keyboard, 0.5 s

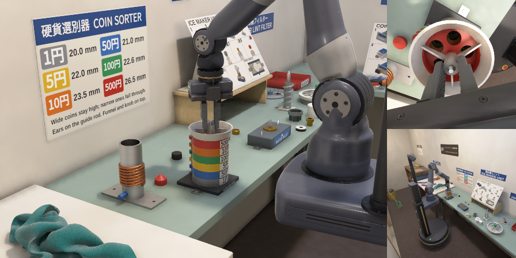R 41 411 1215, 1 100 0, 98 -1 20, 21. Base. Camera 586, 0 33 94, 100 1 0

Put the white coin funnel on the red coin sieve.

> d1 z19
